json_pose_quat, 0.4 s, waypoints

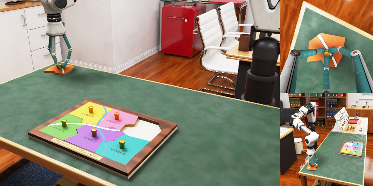R 351 -822 23, 0 0 -100, 11 99 0, 10, tips 0 -12 200, 11 6 199, -10 5 200. Base. Camera 1287 133 471, -79 -45 -41, -50 87 0
{"arm": {"position": [0.351, -0.822, 0.023], "rotation": [0.000, -0.055, -0.998, -0.001], "gripper": 0.010, "thumb": [0.000, -0.012, 0.200], "index": [0.011, 0.006, 0.199], "middle": [-0.010, 0.005, 0.200]}, "base": [0.000, 0.000, 0.000]}

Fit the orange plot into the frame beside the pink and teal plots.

{"arm": {"position": [0.372, -0.779, 0.080], "rotation": [0.001, -0.111, -0.994, -0.001], "gripper": 0.023, "thumb": [0.000, 0.011, 0.190], "index": [-0.019, -0.011, 0.184], "middle": [0.020, -0.012, 0.184]}}
